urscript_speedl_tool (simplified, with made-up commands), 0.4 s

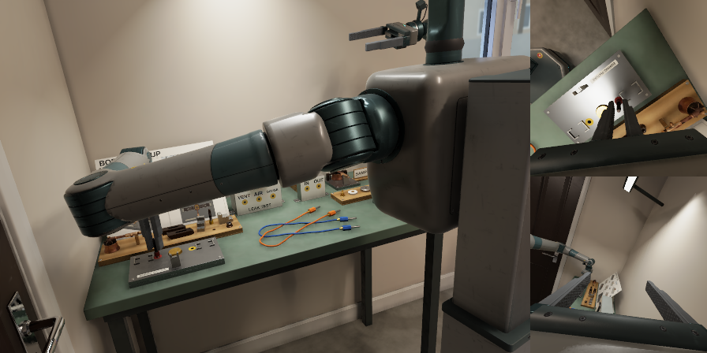R 319 -16 1249, -99 7 -14, -15 -28 95, 128. L -373 485 913, 0 100 0, -98 0 19, 19. Base. Camera 546, -3 32 95, 99 10 0

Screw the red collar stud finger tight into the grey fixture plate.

right: speedl(in_tool([0.000, 0.000, 0.000, 0.00, 0.00, 0.00]), a=5)
right: rq_move(0)
left: speedl(in_tool([-0.001, 0.001, 0.000, 0.00, 0.00, 0.01]), a=5)
left: rq_move(255)
set_base([0.000, 0.000, 0.000])
